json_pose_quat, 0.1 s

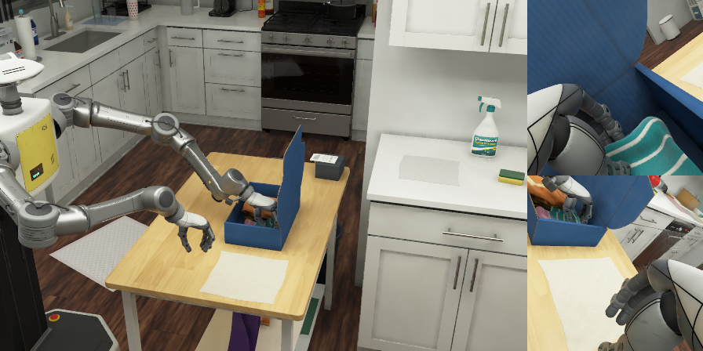R 726 -154 172, 0 0 -100, 82 57 0, 29, tips 15 28 134, 25 74 135, 6 73 135, -11 74 131. L 897 216 37, 25 -2 -97, -97 7 -25, 19, tips 16 -33 134, 25 -68 135, 7 -69 135, -11 -65 131. Base. Camera 1273 -1701 1245, -18 87 -45, 98 21 0
{"right": {"position": [0.726, -0.154, 0.172], "rotation": [0.002, -0.462, -0.887, 0.000], "gripper": 0.029, "thumb": [0.015, 0.028, 0.134], "index": [0.025, 0.074, 0.135], "middle": [0.006, 0.073, 0.135], "ring": [-0.011, 0.074, 0.131]}, "left": {"position": [0.897, 0.216, 0.037], "rotation": [0.085, -0.676, 0.726, -0.092], "gripper": 0.019, "thumb": [0.016, -0.033, 0.134], "index": [0.025, -0.068, 0.135], "middle": [0.007, -0.069, 0.135], "ring": [-0.011, -0.065, 0.131]}, "base": [0.000, 0.000, 0.000]}

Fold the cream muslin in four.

{"right": {"index": [0.024, 0.074, 0.136], "middle": [0.006, 0.073, 0.136]}, "left": {"position": [0.902, 0.215, 0.037], "rotation": [0.093, -0.675, 0.726, -0.096], "gripper": 0.023, "thumb": [0.016, -0.032, 0.134], "index": [0.025, -0.071, 0.135], "middle": [0.006, -0.070, 0.135], "ring": [-0.011, -0.071, 0.132]}}
